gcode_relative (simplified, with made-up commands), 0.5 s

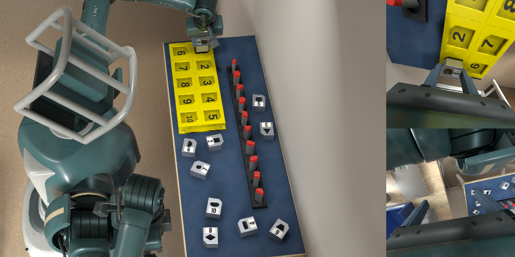R 180 -281 304, 0 0 -100, -1 100 0, 110. L 385 528 36, 0 25 -97, -100 0 0, 46. Base. Camera 218 -812 1429, 6 58 -81, 99 -11 -1

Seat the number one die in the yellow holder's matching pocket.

T2 G91 G1 X-2.1 Y1.4 Z-9.7 A0.0 B0.0 C0.0 S36.3
